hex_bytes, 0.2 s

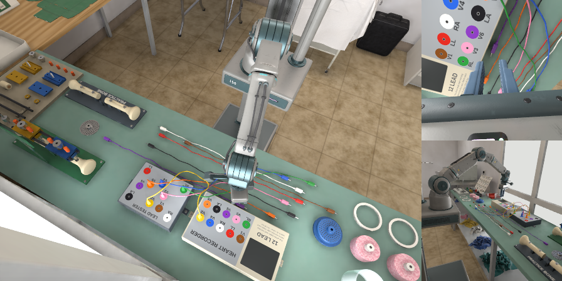R 123 781 258, 8 100 1, -2 -1 100, 22. Base. Camera 958, 4 86 51, 100 -5 0

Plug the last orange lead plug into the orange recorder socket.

6F285A8AB85E5E19CBCD1800800800
